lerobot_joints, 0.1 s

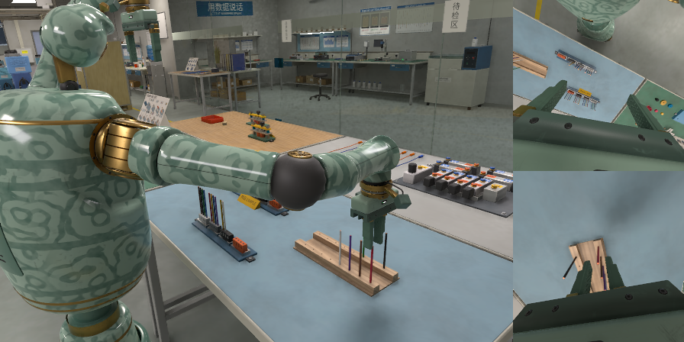R joints 74 75 -74 80 -127 101 77, 453 -544 941, 0 -1 -100, -97 23 0, 26. L joints 152 25 -93 89 -93 141 -162, 332 103 1369, 0 0 -100, 0 100 0, 110. Torso joints 340. Base. Camera -286 -863 1405, 70 63 -34, 66 -75 -6
{"right_j1.pos": 74.3, "right_j2.pos": 74.7, "right_j3.pos": -74.0, "right_j4.pos": 79.8, "right_j5.pos": -126.7, "right_j6.pos": 100.7, "right_j7.pos": 76.9, "right_grip.pos": 23, "left_j1.pos": 151.8, "left_j2.pos": 25.4, "left_j3.pos": -92.8, "left_j4.pos": 89.3, "left_j5.pos": -93.2, "left_j6.pos": 140.6, "left_j7.pos": -162.4, "left_grip.pos": 100, "t1.pos": 340.1, "forward.pos": 0.0, "left.pos": 0.0, "turn_left.pos": 0.0}

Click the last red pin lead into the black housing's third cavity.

{"right_j1.pos": 72.0, "right_j2.pos": 73.8, "right_j3.pos": -73.9, "right_j4.pos": 78.2, "right_j5.pos": -125.6, "right_j6.pos": 97.5, "right_j7.pos": 77.7, "right_grip.pos": 23, "left_j1.pos": 151.8, "left_j2.pos": 25.5, "left_j3.pos": -92.8, "left_j4.pos": 89.3, "left_j5.pos": -93.2, "left_j6.pos": 140.6, "left_j7.pos": -162.4, "left_grip.pos": 100, "t1.pos": 340.1, "forward.pos": -0.1, "left.pos": -0.2, "turn_left.pos": 0.0}
